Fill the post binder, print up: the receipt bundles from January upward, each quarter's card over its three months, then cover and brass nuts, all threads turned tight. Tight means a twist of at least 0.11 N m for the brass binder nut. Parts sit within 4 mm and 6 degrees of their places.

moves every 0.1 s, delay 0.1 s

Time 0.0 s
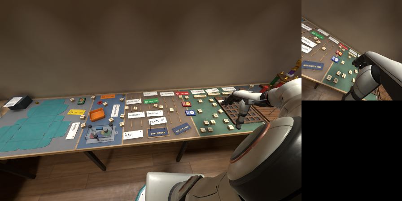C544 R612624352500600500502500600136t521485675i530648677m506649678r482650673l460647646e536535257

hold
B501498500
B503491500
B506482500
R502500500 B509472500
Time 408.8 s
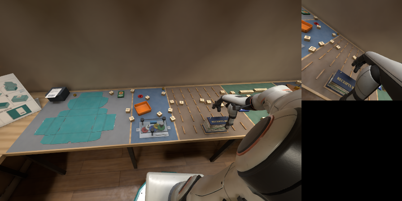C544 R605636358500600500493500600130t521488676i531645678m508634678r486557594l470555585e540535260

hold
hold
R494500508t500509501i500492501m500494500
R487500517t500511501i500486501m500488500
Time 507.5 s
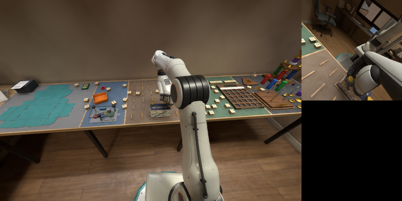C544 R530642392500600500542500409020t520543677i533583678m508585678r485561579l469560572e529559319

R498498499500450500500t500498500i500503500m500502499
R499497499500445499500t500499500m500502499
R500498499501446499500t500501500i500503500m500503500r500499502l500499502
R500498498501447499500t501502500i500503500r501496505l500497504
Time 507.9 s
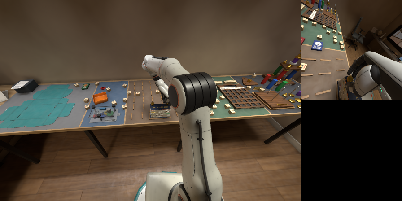C544 R530642393500600500594500467024t520542677i533587678m508587677r485561580l468559573e527548303

R501498498501448499500m500502501r501497509l501497508
R501498498501449500500r501499505l500499505
R501499498501450500500r500500503l501500504
R501499498501452500500r499500503l501500502
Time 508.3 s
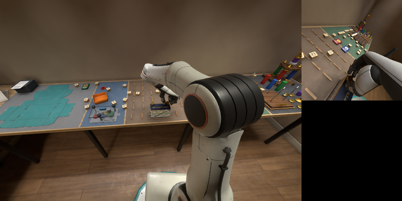C544 R530642393500600499590500543025t521543677i533589678m508589678r486558587l469557580e533539282

R500499498501453500500l501500502
R500498499502458500500r500500503l501500502
R501498498502464501500r500500503l500500502
R501498499501471501500t500504500i500496500m501496500r500499504l501499503
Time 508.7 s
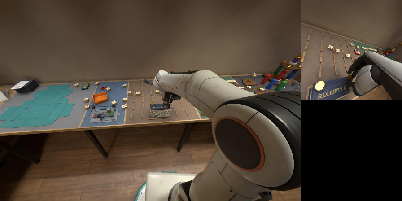C544 R530642392501600499546500589025t521543677i533589678m508589678r486558591l469556582e538536268

R502497500501485501500t500505500i500495500m501495500
R502498500501497501500t500505500i500495500m500495500
R501499499501502501500t501500500i500500499m500495500
R501499499501502500500t500501500i500498500m500499500
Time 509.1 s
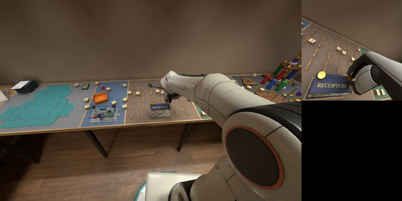C544 R530642392500600500534500594018t521546677i534586678m509584678r486557594l470556585e539536265

Rt501507498i499496499m500497498r500501498l500500499
Rt501513496i499493498m499496497r500500496l501500496
Rr500500496
Rt501511497m500496499r500500496l501501496
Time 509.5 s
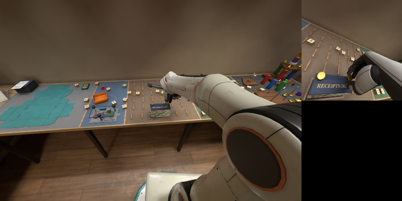C544 R530642392500600501535499594016t521547676i534585678m508583677r486557591l470556582e539536265

R500499500500505500500i499493498r500500496l501501496
R500499500500518500500r500500496
R500499500500529500500t501511497r500501496l500501497
R500499500500536500500t502513497i498493498m500496498r500501496l500501497
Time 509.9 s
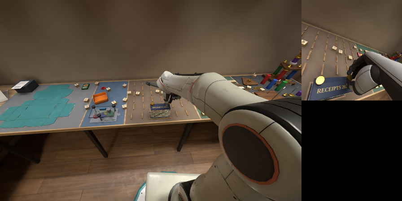C544 R530642392500600501557499582015t520547676i534585678m509583678r486557586l470557577e538536269

R501499501499542500500t502515496i498492498m500495498r500501496l500501497
R501499501499547500500t503516496r500501496l500501497
R500499501499549500500l500501497
R500500501499549500500r499502498l500501498
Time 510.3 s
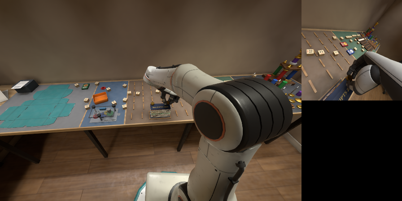C544 R530642392499600501596500526015t520547677i534584678m509582677r486558581l469558573e531540286

R501500501499551500500
R502500501498554500500
R502500501498554500500t504516495r500502499
R502500500499555500500
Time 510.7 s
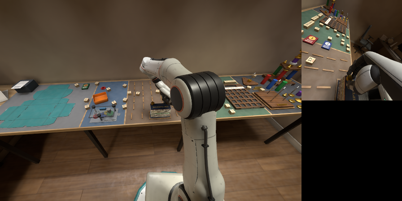C544 R529642392500600501586500449015t519547677i534584678m509582677r486560580l469559572e526551308

R502500500499555501500
R502500501500550501500t504512497i499494498m499497499
R503499501500531501500t501504499i500498499m500499499
Rt500499500i500501500m501500500r500499500
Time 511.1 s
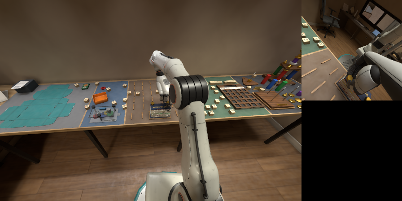C544 R529642393501600500535500406015t519547677i534585678m509582677r486561580l469559572e530561321

Rt500498500m501501500
R502499499500495501500t501498500i500502500m500501500
R502499499500475501500t501498500i500502500m500502500
R502499499500455500500t501497500i500504500m500503499
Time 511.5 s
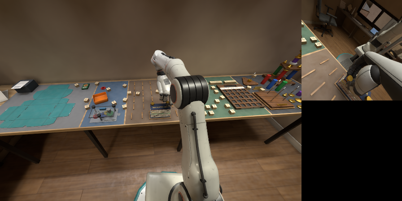C544 R530642393500600500549500413021t519544677i534587678m509585678r486560580l469559572e529559318

R500498498500446499500t500497500m500503499
R500498498500444499500t500498500
R500498498501446500500t501500500m500502500r500499502l501498503
R500498498501448500500t502501500m500501501r500498506l500499505
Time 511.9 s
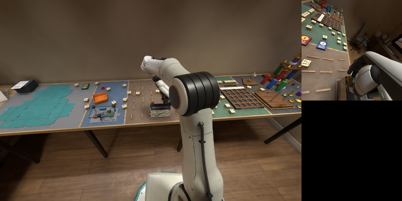C544 R530642393500600500597500476026t519542677i534590678m509588677r486559580l469558573e527547301

R500499498501449500500r500499505l501496506
R500499498501449500500t501502500r500499509l501498507
R501499498501451500500
R500499498501452500500r500499505l500501504
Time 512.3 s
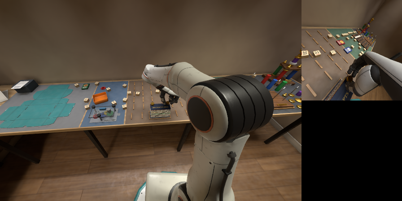C544 R530642393500600499586501551026t521543677i534590678m509589678r486557590l470555581e534538280

R500498498501455500500
R501498498502461500500l500500501
R501499499502466501500t501502500i500498500m499499500r499500502l501500502
R501499499501477501500t501506500i500494500m499495500
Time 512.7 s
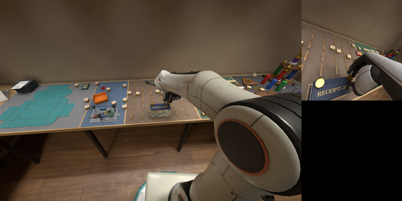C544 R530642392501600499541500591024t521544677i534590678m509589678r486557592l470556583e539536267

Rm500495500r500500502
R501498500501500501500t500501500i500494500m500495500
R501498500501502501500i499499500m500495500
Rt500504499i499497499m500499499
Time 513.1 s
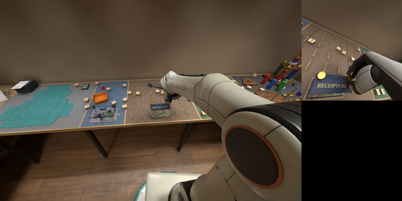C544 R530642392500600500535500594018t521545677i534585679m509583679r486557594l470556585e539536266

Rt501511497i499495498m500498498r500501498l500500498
Rt501515496i499493498m500497498r500500496l500500496
Rr500500496l501500496
R501499500500501500500r500500496l501501496
R501500500500511500500r500500496l501501496
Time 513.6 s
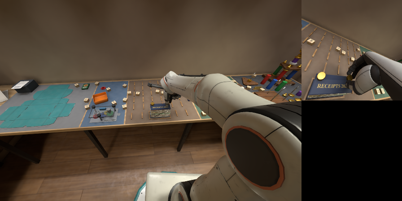C544 R530642392500600500535500594015t521547677i534585679m509583678r486557590l470556581e539536266

R501499500500525500500t501515496i499493497m500496498r500500496
R500499500500533500500t502516495i498492497m500495498r500501496l500501497
R501500500500539499500t503517495r499501496l500501497
R501499500499545499500r499501496l500501497
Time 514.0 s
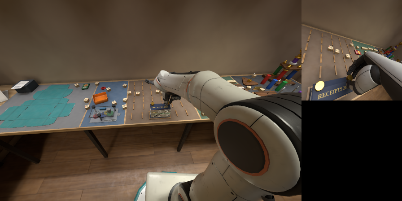C544 R530642392499600501568500573015t520547677i534584678m509583677r486557585l470557577e536537274

R501499500499549500500r499501496l500501497
R501499500499550500500
R501499501499551499500
R501499501499554500500r500502499l500501499
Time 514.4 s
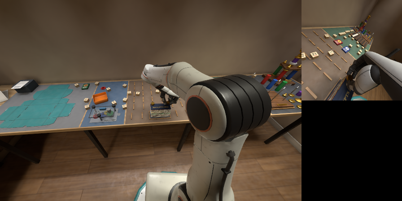C544 R530642392500600501600500508015t520547677i534584678m509583677r486558581l469559573e528543294

R501499500499554500500
R502499500498554500500
R502499500499555501500t505517495r500502499
R502499500500555501500
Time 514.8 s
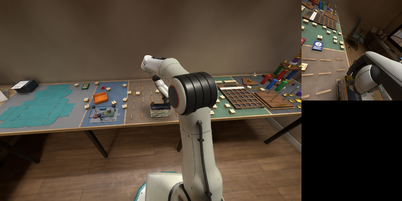C544 R530642392501600501573500432015t520548677i534584678m509583678r486560580l469560572e527556314

R502499500499541501500t502508498i499496499m500497499r500501500
R502499500499518501500t499500500i500499500m500499500r500499500
Rt499499500i500501500m500501500
R502499499500499501500t500498500i500502500m500501500r500499500
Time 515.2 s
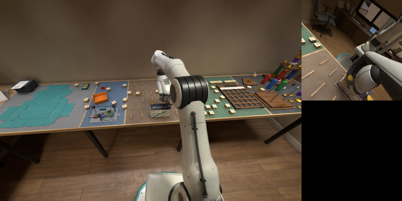C544 R529642393501600500533500406017t519546677i534584678m509584678r486560580l469560572e530561321

R502499499500486501500t501498500i500503500m500502500
R501499499500464500500t501498500i500503500m500502500
R500498498500449500500t501497500i500503500m500503499
R499498498500446500500m500503499
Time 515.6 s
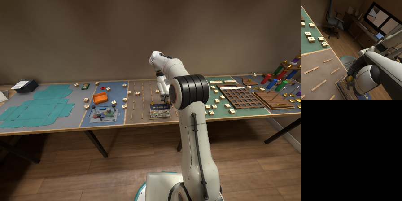C544 R530642393500600500565500424023t520543677i534587678m509587678r486560580l469560572e527555313

R500499498501446500500m500502500
R500499498501447499500t500501500i500501500m500501500r500500504l501498504
R500499498501449499500t501501500r500498505l500499505
R500499498501450500500r500499504l500499503
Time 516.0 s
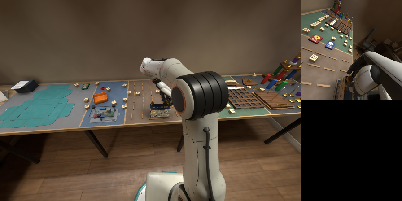C544 R530642393500600499600500495026t520542677i534589678m509589678r486560582l469558575e529543293

R501499498501450500500r500497505l501497504
R501498498501451500500l501497504
R500499498501452500500r500498504l501498504
R500499498502458501500r500501504
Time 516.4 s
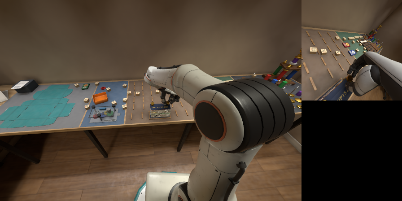C544 R530642393501600499576500565026t521542677i534590678m509589678r486556588l469555580e536537274

R501499498501464501500r499501504l501500503
R501498498501471501500t500505500i500495500m500497501r499501504l501500504
R501498499502485501500t500507500i500494500m500496501
Ri500494500m500495500
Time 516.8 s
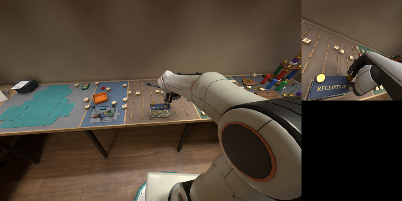C544 R530642392501600499535501594022t521545677i534587678m509588678r486557593l470555584e539536266

Rt500501499i500499499m500494499
R501499500500502500500m500494499
Rt501506498i499495499m500498499
Rt501512498i499493499m499498499r500500497l500501497
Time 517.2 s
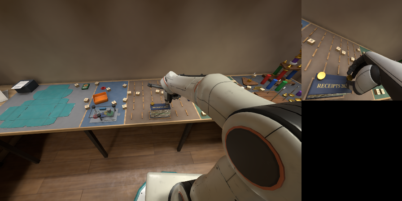C544 R530642393500600500536500593018t521545677i534586678m509583678r486557594l470555585e539536266

Rt501513497m499498498r500500496l501500496
Rt501514497i499493498m500496498r500500496l501501496
R500500499500504500500m500496498r500500496l501501496
R501500499500518500500r500501496l501501496
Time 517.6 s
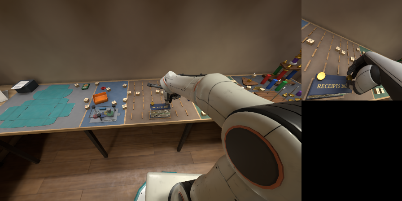C544 R530642392500600500537500593015t521548677i535584679m509583678r486557590l470556581e539536266

R501500500500530500500r500501496
R501500500500537500500t502514496i498492497m500495498r500501496l500501497
R501500500500542500500t503516495i498491497r500501496l500501497
R501500500499547499500t503517495m500495498r500501496l500501497
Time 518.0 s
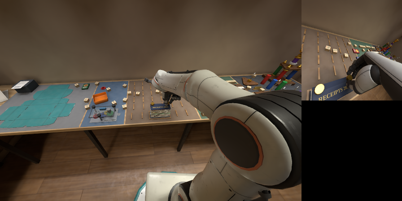C544 R530642392499600501575500566014t520548677i535584678m509583677r486558584l470558576e535537276

R501499501499548499500r500501496l500501497
R501500501499549500500r500501497
R501500501499552500500
R501499501498553500500r499502499l500501499
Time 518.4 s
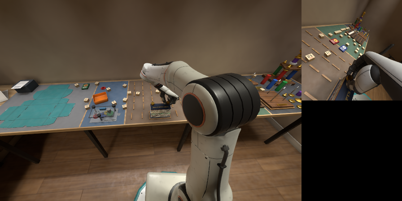C544 R530642392500600502600500498014t520548677i535584678m509583677r486559580l469559573e528544297

R502500500498554500500
R502500500499554501500
R502500500500555501500
R502499500499550501500t503513496i498494498m500496498
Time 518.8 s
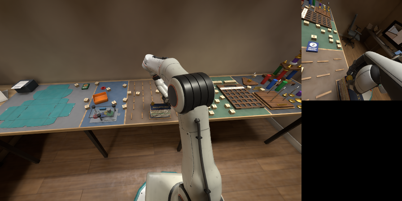C544 R529642392501600501565500424014t519548677i535584678m509583678r485561580l469560572e528557316

R503499500499531501500t501504499i499498499m500499499
Rt500499500i500501500m500501500
R502499499500500501500i500501500m500501500
R502499499500494501500t501499500i500502500m500501500
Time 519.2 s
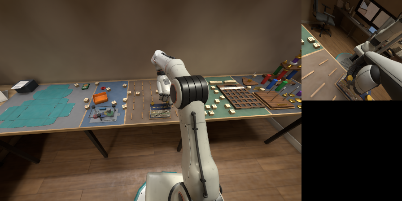C544 R529642392501600500533500406017t518546677i534584678m509584678r485561580l469560572e530561321

R501499499500475501500t501498500i500503500m500502500
R501499499500455500500t502496500i500505500m500505500r500499502l500499502
R500498498500446500500t502497499m500505500r501496505
R500498498500445500500t502499499m500503500r500497509l501498505
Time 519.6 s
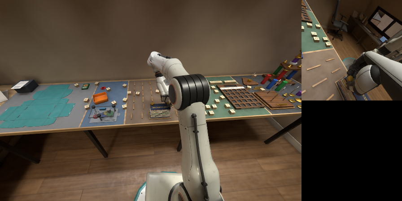C544 R530642392500600500572500430025t520542677i534589678m509588678r486560581l468559573e527553311

R500499499501445499500t501501500i499500500r500500506l502497508
R500499499501446499500r500500504l501499505
R500498498501449500500r500500503l500501504
R500498498501451500500r500500503l500500502
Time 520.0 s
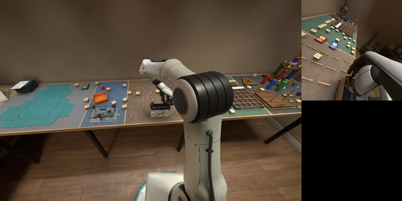C544 R530642393500600499600500505026t521542677i534589678m509590678r486558588l469557580e530542291

R500499498501450500500r500500503l500500502
R500499498501451500500r500500503l500499502
R501499498501454501500l501499502
R501498498501462501500r500500502
